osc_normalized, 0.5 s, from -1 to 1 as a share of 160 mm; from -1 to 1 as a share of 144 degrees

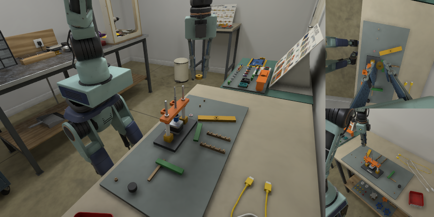R 481 112 226, 1 0 -100, 91 41 1, 25. Base. Camera 714 -480 475, -48 70 -53, 85 53 -7

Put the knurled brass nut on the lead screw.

[-0.211, -0.628, 0.175, -0.002, 0.000, 0.034, 1.00, 0.000, 0.000, 0.000]
